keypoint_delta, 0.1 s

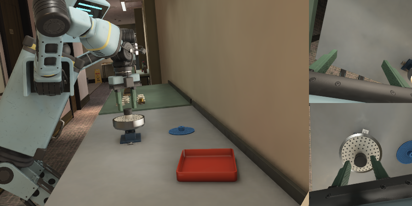R -124 201 1115, 0 100 0, 84 0 54, 48. L -131 129 1469, 0 100 0, 27 0 -96, 110. Base. Camera 333, -2 17 98, 100 9 0

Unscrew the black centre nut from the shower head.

R500510500491500521509500479 L500500500 B500500500
